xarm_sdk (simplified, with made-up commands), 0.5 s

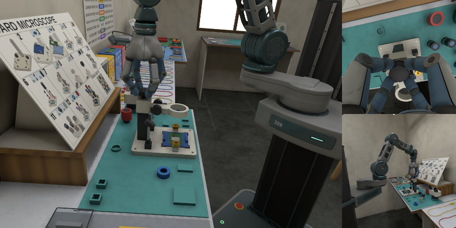R 454 -325 969, 0 1 -100, -98 18 0, 34, tips 0 -26 157, 27 0 157, 0 27 157, -26 0 157. Base. Camera 868 204 1215, -64 -63 -43, -72 69 7
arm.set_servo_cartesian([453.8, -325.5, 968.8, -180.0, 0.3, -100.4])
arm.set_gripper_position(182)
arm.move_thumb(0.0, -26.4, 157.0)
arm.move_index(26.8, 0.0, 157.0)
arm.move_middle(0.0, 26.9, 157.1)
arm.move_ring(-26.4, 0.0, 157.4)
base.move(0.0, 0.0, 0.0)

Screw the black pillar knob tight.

arm.set_servo_cartesian([452.7, -325.5, 970.4, -179.5, 0.1, -68.5])
arm.set_gripper_position(263)
arm.move_thumb(0.0, -34.4, 157.2)
arm.move_index(34.1, 0.0, 157.3)
arm.move_middle(0.0, 34.0, 157.2)
arm.move_ring(-33.8, 0.0, 157.6)
